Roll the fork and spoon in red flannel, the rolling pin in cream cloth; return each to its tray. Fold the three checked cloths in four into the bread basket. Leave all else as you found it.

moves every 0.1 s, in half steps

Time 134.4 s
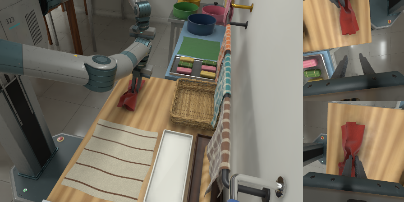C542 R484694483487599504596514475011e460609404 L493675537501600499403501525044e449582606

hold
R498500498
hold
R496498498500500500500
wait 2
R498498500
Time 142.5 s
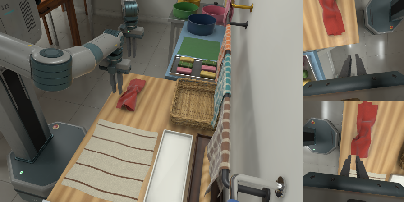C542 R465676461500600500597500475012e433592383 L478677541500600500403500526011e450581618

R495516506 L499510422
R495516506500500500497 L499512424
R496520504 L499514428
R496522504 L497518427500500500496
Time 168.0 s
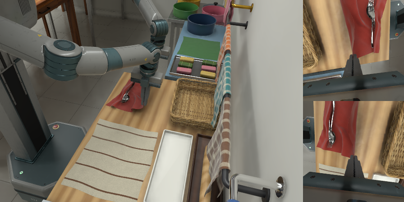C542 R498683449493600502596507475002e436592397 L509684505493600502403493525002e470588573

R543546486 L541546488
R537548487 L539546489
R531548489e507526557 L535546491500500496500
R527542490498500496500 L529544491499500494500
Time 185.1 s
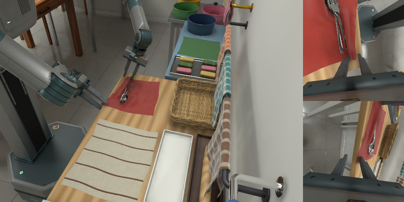C542 R446703466575563480561422484048e422628407 L473695517467594508409466524034e466596583

R490496501 L488484501
R496490500500500500494 L488484501500500500497
R504484496 L488486503500500500497
R509482495500500500495 L490490501
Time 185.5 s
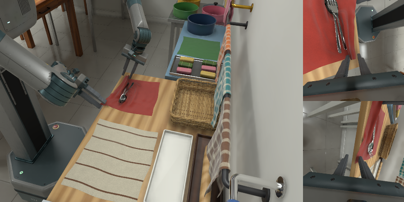C542 R445702466576562480560422484040e422628407 L471692517467594508409466524031e465595584

R512480495 L492498501
R512482495500500500497 L494504499500500500495
R512486495 L496510500
R508490497 L496512500
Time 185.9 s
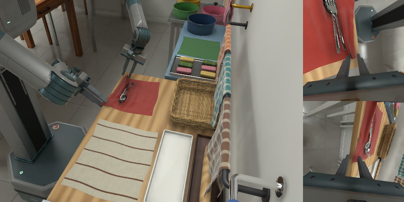C542 R447699466575563480561422485032e424626405 L470693517467594508409466524026e465595585

R504492498
hold
hold
R498498498
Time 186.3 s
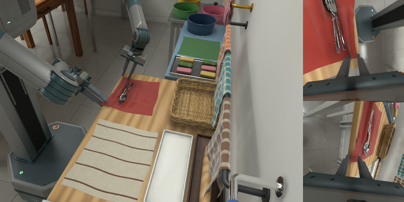C542 R448698466575563480561422484032e424625405 L470694517467594508409466524026e465596585

hold
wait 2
R496496500500500500494 L498498498499500492504e502492502
R496492500500500500485 L498498498495500484508
R494490499 L498498498492500473500
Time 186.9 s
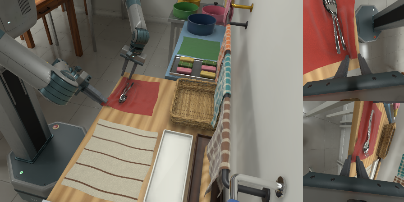C542 R448698466575563480561422484017e424625405 L470694517471595507408470524034e465595586

R492490499500500500492 L498498500491500467500
L498500500491500465500
R494496499500500500491 L500502498491500463500
R496500500 L500508498491500465500
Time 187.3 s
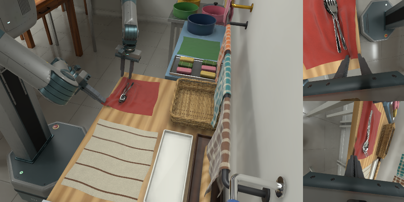C542 R447697466575563480561422485002e424625405 L470695517491600502404490525034e462594592

R496502500 L500510498491500467500
R496502500 L498512498492500477500
L498510498495500488500
L498508498
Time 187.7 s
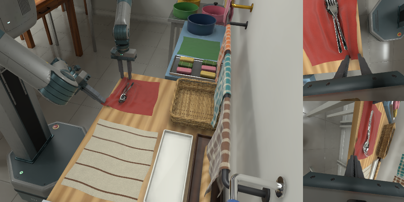C542 R447697466575563480561422485002e424625405 L471697517506600498403506525034e460596596

L498506498500500498500
hold
hold
L498500500
hold
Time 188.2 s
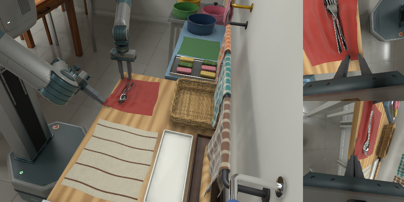C542 R447697466575563480561422485002e424625405 L471698517507600498403507525034e460597596

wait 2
L494500499500500500495
L492500501500500500488
L490500501
L488500503500500500492
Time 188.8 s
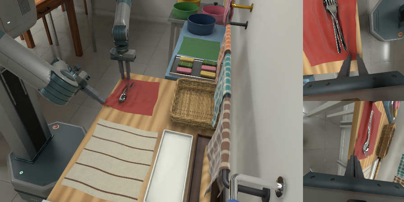C542 R447697466575563480561422485002e424625405 L470698517507600498403507525022e460597596

L488500501
L490500501500500498495
L490500501
L490498501500500500497
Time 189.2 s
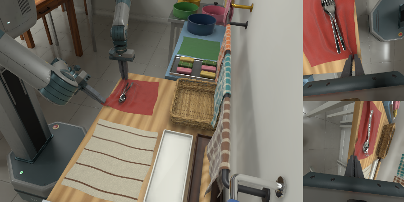C542 R447697466575563480561422485002e424625405 L469698518507600498403507525009e459597597

L490498501
L490498499
L492496499500500500495
L492496499e504492496
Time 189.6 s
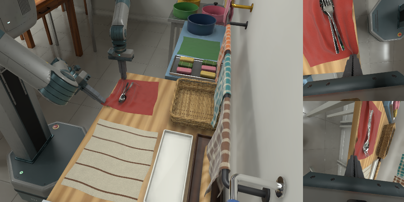C542 R447697466575563480561422485002e424625405 L467698518507600498403507525002e459597597

Le504494496
hold
hold
hold
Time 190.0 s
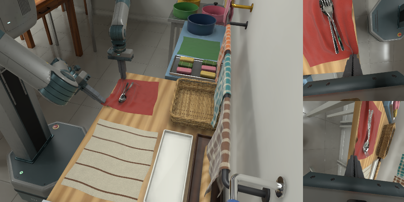C542 R447697466575563480561422485002e424625405 L467698518507600498403507525002e459596597

R500482496505500512500e510472481 L500488500504500504500
R505468492508500525500e518448461 L500480500505500511500
R511456489511500533500e523428446 L504474498507500515500
R513456489511500537500e519428442 L504474498506500519500
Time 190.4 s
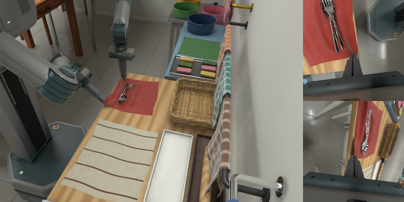C542 R448693465568571482569430482002e426619400 L467695518502600500403502525002e461594596

R517458489511500539500e515428443 L506476499506500519500
R519462490511500539500e511430445 L506478497504500520500
R523466488511500537500e507432448 L509480495504500520500
R525472486511500537500e504436452 L509484495506500521500
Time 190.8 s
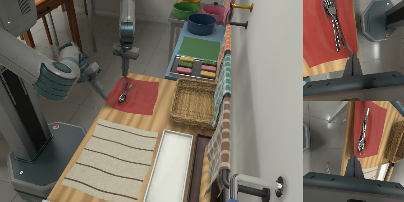C542 R452687463549586487583449478002e429607391 L469692518490599503404490525002e463591593

R527476486511500537500 L511486495506500519500
R529480487511500537500 L514488495506500519500
R531482487513500537500 L517488493506500521500
R533484487511500537500 L519490494506500521500
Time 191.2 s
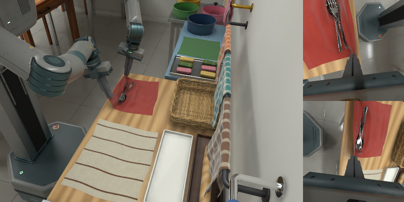C542 R457683461529595492592470476002e429597385 L472690517478597506406477524002e465591588

R533488487511500539500 L521492494506500521500
R533492487511500539500 L521494494506500521500
R533498489511500537500 L521496494506500521500
R533502489511500537500 L521500492506500521500
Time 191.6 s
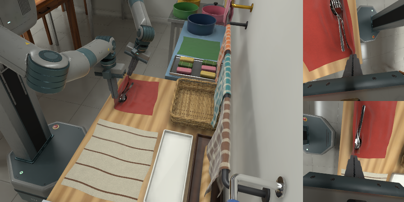C542 R463682459506600498597494475002e430593383 L475689516465593510410464523002e467592581

R531508489511500537500 L523504492506500521500
R531510489511500537500 L523506492506500523500
R531516489511500537500 L523508494506500523500
R531518491511500537500 L521510494506500523500
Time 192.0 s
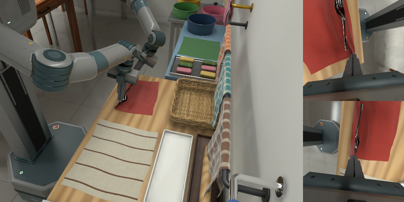C542 R469684457483598505595518475002e432595388 L480690515453587512416451522002e469596571

R529526491509500537500 L521514494508500523500
R527532492509500535500 L521516494508500523500
R521540492507500531500 L519518494508500521500
R519542494508500527500 L516518495506502519500
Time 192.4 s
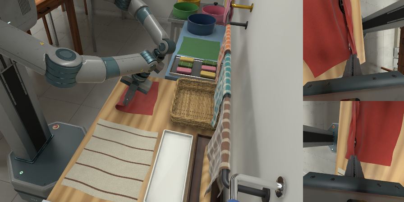C542 R475690456461592510589540477002e435602401 L484693514441579515423439519002e469602557

R515542493506500523500 L514516495505502516500
R511528495503500514500 L506510497503502512500
R502514496
R498502498
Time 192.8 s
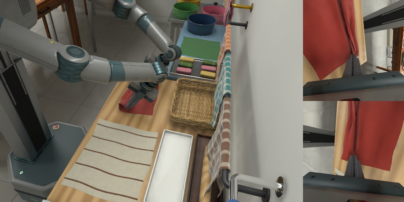C542 R477695455452587513584550478002e436606414 L486696513434573517429432519002e468607545

hold
hold
hold
hold
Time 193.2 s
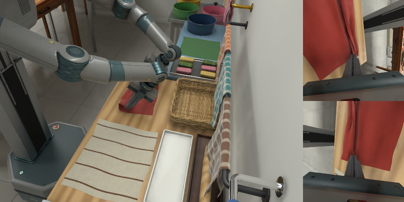C542 R477696455452587513584550478002e436607414 L486696513434573518429432519002e468607545

hold
L496498502
hold
hold
R496496498500500500510 L496496502500500500510
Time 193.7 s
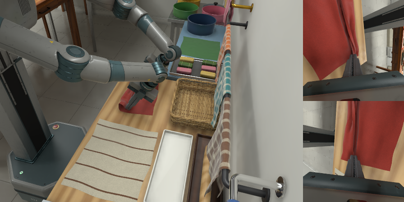C542 R477696455452587513584550478002e436607414 L486696513434573517429432519002e468607545

R496496498500500498513 L496496502500500498512
R500492498501500494500 L500496500499500494500
R504488498499500492503 L506492497499500490504
R512480497497500488500e504478480 L514484495495500486500e510472521
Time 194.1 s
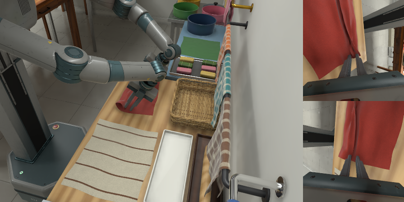C542 R478695455455588512586547478018e436606412 L487695513437575517427434519017e468605547

R518474496495500486505 L525478492494500479506
R525472492496500482500 L529474493492498475500
R527476492494500479507 L531476491493498471506
R531478493494500475500 L533478491491500465500
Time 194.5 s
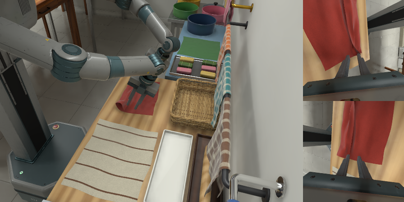C542 R483690454465593509590536477030e436601406 L492691512449585514418447521029e471598555

R537482491494500473505 L535480491489500461506
R539486491494500473500 L537484491489500461500
R541490492494500475506 L537490491489500463505
R541498492494500475500 L537498491489500463500
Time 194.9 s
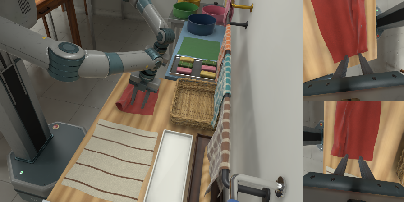C542 R489689453478597506594523476041e436597402 L498689511467594509409466524040e471592566

R541504492494500475504 L539504491489500463504e499484532
R541510494494500475500 L539508491489500465500
R539514493494500477500e503498508 L537508489491500469500
R531518495496500482500 L529514493492500473500
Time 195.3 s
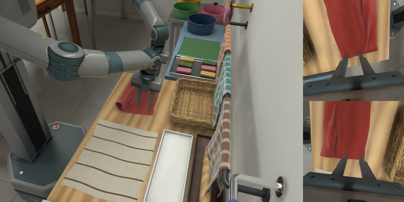C542 R497691452493600502597507475045e436596401 L506691509489599503404489525044e470589572

R524520496495500486500 L523518492494500477500
R516522497497500488500 L516522495495500484500
R510522497 L511522495497500488500
R504514496499500494500
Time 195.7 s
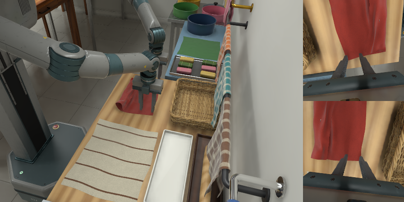C542 R501695451499600501597501475045e436597402 L509695508499600501403499525044e470591574

R500506498
hold
L498498500
hold
hold
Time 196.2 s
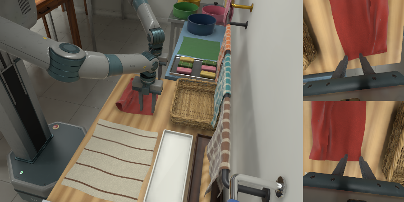C542 R501695451500600500597500475045e436598403 L510695508500600500403500525044e469591574

R498502498 L500502498
R500506498 L502506496
R500510496 L502510496
R500510496 L502510496
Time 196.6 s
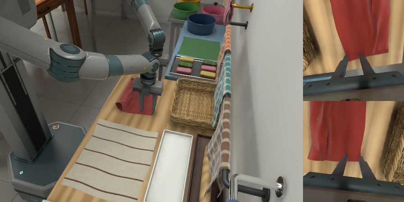C542 R501697451500600500597500475045e436599403 L510696508500600500403500525044e470592573

L502506498
hold
R498498500
hold
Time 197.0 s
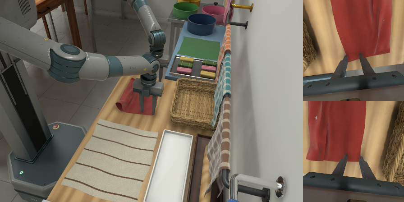C542 R501698451500600500597500475045e436599403 L511698508500600500403500525044e469593573

hold
hold
L498500500
R496504500 L498504500
R496506500 L496506500
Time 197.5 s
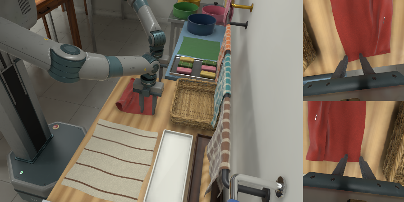C542 R501698451500600500597500475045e436600404 L511698508500600500403500525044e469593573

R496508500 L496506498
R498508498 L496506498
R498506498
R496506500500500500493 L496506500500500500495
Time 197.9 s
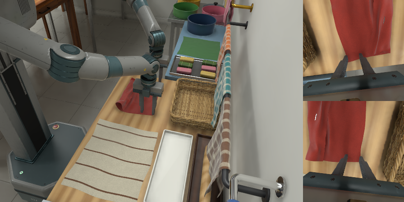C542 R501698451500600500597500475044e436600404 L511698508500600500403500525044e469593572

R494504499 L494506499
R494504499500500500497 L494504501500500500494
R492504499 L492504501
R492504499500500500494 L492504501500500500496
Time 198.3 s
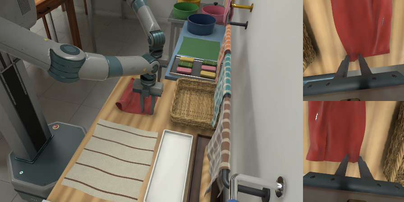C542 R501698451500600500597500475030e436600404 L510698508500600500403500525030e469593573

R490504501 L490504501
R490504501500500500496 L490504501500500500496
R490504501 L490504503
R490504499502500500495 L490504503500500500495
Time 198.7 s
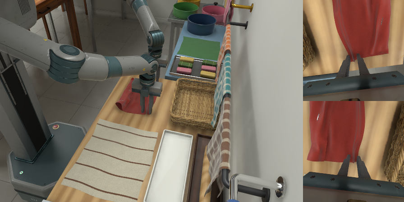C542 R500698451500600500597500475021e436600403 L509698508500600500403500525021e469593573

R490504499 L490504503
R490504499500500500496 L492504501500500500496
R490504501 L490504501
R490504501500500500495 L492504501500500500495
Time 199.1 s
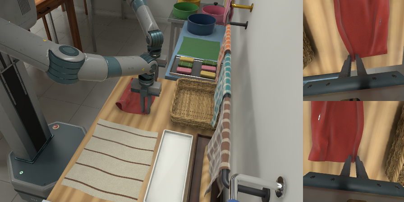C542 R499698451500600500597500475013e436600402 L508698508500600500403500525013e469593574

R490504501 L490504503
R490504499500500500497 L490504503500500500497
R490504501
R490504501500500500497 L492506501502500500497
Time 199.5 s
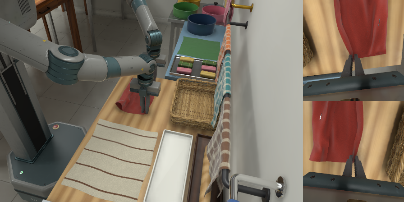C542 R498698452500600500597500475004e435600402 L507698509501600500403501525004e469593575

R490504501 L490506501
R490504501 L490504501
R490504499 L488504503
R490504499
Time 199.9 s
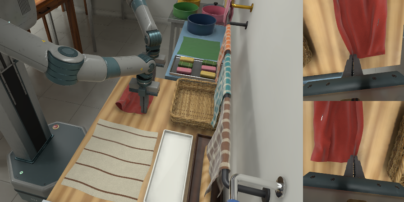C542 R497698452501600500597499475003e435600401 L506698509501600500403500525003e469593575

R492506499 L492506501
R494504499 L494506501
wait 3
R494500499 L494500501500500502500
R494494499500500504500 L494494501500500504500
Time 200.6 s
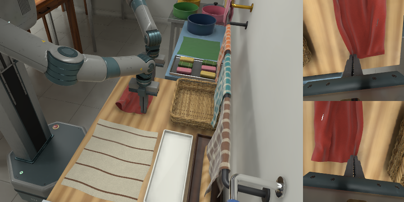C542 R497698452500600500597500475003e435600401 L506698509500600500403500525002e469593576

R492482499501500506500 L492482501501500506500
R492468501503500508495 L492470499501500508495
R488450501503500510500 L488454501503500512500
R482438500503500512500 L482446502503500514500
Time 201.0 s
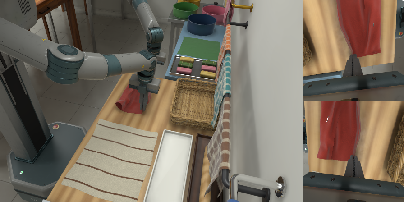C542 R496694452496600501597504475002e436598400 L505694509496600501403496525002e469591576

R474434502503500510500 L478442504503500510500
R468436503 L473446506
R461444507 L467452507
R455450508500500500500e497468470 L461458507500500498500
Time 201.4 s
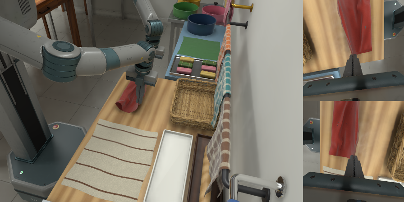C542 R491683453492600502596509475002e435593396 L501685510491600502404491525002e469587579

R451458510497500492500 L459462508499500492500e495474532
R447464511495500486500 L457468510497500486500
R443474511494500479500 L455476512496500480500
R441480511494500477500 L453484512494500477500
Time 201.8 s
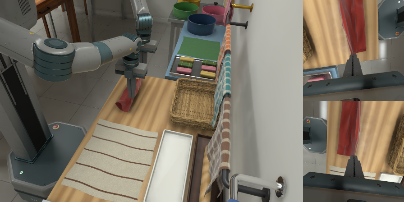C542 R481677455501600499597499475002e434587389 L493679512501600500403501525002e467582586

R441492511494500473500 L453492512492500473500
R441498511493500471500 L451498510493500471500
R443506511493500471500 L451504510491500469500
R445510511491500469500 L451506510491500469500
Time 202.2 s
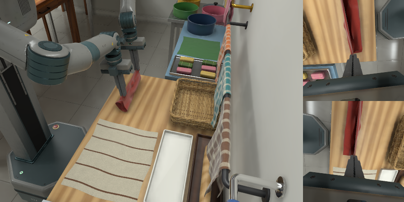C542 R472677457518598495595481475002e432587384 L485679514518598495405519525002e463583595

R449514511491500469500 L455510510491500469500
R453518510491500467500 L457514510491500467500
R457526508491500467500 L461524509491500467500
R461532509491500467500 L463530507491500465500
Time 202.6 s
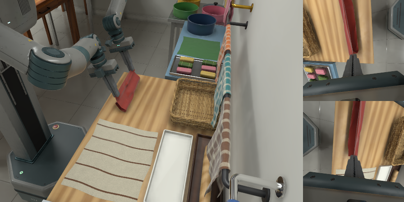C542 R464680459537592490589461477002e431592385 L478683516537592490410538523002e459590601

R463536507491500467500 L465534507491500465500e475560514
R465540507491500465500 L467536507491500465500
R467544505491500465500e493566537 L469538507491500465500
R469546505491500465500e492568543 L471538505491500465500
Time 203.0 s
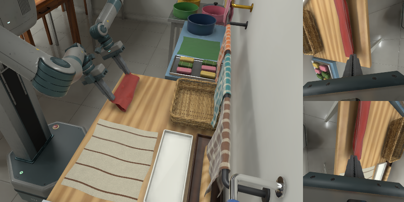C542 R459687460553584486581445479002e430603390 L474688517553584486419554521002e454601604

R474548504491500467500 L476540504491500465500
R480548504493500469500 L480538504493500469500
R486534501494500479500 L486526503494500477500
L492512501
